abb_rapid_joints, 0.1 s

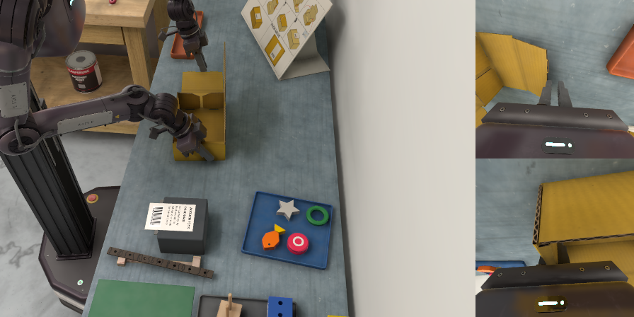R joints -20 0 -28 100 35 -46 -5, 413 -102 23, 53 -4 -85, 9 100 0, 10. L joints 72 64 -121 105 -24 -19 114, 409 270 40, 29 -17 -94, 9 98 -15, 12. Torso joints 880. Base. Camera 405 -956 1020, 7 64 -77, 100 -8 2
T_ROB_R: MoveAbsJ [-20.0,0.2,-27.5,100.1,35.5,-46.5,-4.7], vmax, fine, tool0;
T_ROB_R: g_MoveTo 9.6;
T_ROB_L: MoveAbsJ [71.6,64.0,-121.5,104.5,-24.1,-19.2,114.2], vmax, fine, tool0;
T_ROB_L: g_MoveTo 11.9;
Set_torso [880.0];
Set_base [0.0,0.0,0.0];

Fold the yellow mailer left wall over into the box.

T_ROB_R: MoveAbsJ [-20.0,0.1,-27.3,96.9,34.7,-42.5,-2.9], vmax, fine, tool0;
T_ROB_R: g_MoveTo 0.0;
T_ROB_L: MoveAbsJ [70.8,66.5,-122.9,106.7,-14.9,-15.2,110.8], vmax, fine, tool0;
T_ROB_L: g_MoveTo 13.7;
Set_torso [879.1];
Set_base [-0.2,-0.1,0.0];
